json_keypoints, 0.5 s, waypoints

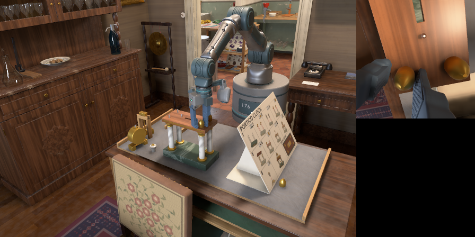R 719 10 235, 0 0 -100, -87 49 0, 35. Base. Camera 1615 543 796, -71 -54 -45, -58 82 -6
{"arm": {"points": [718.4, 9.6, 355.2, 742.7, -3.6, 235.2, 694.4, 23.7, 235.3]}, "base": [0.0, 0.0, 0.000]}

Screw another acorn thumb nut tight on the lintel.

{"arm": {"points": [719.3, 0.7, 355.1, 746.7, 4.4, 235.0, 691.6, -1.8, 235.1]}, "base": [0.1, 0.0, 0.000]}
